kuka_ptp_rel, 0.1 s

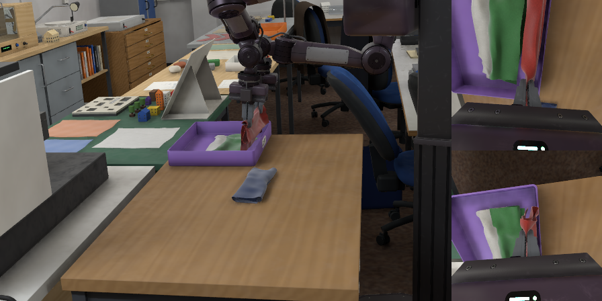R joints 10 -3 -22 92 2 -96 93, 493 -61 112, 9 4 -100, -95 -29 -10, 3. L joints 81 28 -110 98 -67 -17 85, 441 108 113, 9 3 -100, -95 -28 -10, 3. Torso joints 877. Base. Camera -525 1799 618, 51 -81 -29, -86 -51 -7

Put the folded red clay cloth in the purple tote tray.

R: PTP_REL {A1 1.12, A2 -0.21, A3 -0.34, A4 -2.36, A5 0.20, A6 0.47, A7 0.21}
R: GRIP(0.0)
L: PTP_REL {A1 -0.75, A2 -0.10, A3 -0.13, A4 -1.67, A5 1.12, A6 0.74, A7 -1.58}
L: GRIP(0.0)
